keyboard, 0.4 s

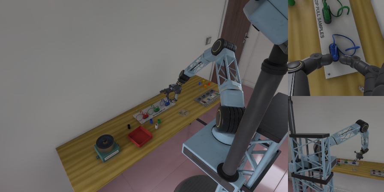R 190 991 1288, -52 83 -21, -41 -3 91, 13, tips 0 -19 157, 30 123 158, 0 17 160, -30 124 157. Base. Camera 1051, -3 59 81, 100 5 0

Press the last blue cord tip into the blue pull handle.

> a1 r4 w1 i11 q1 l19
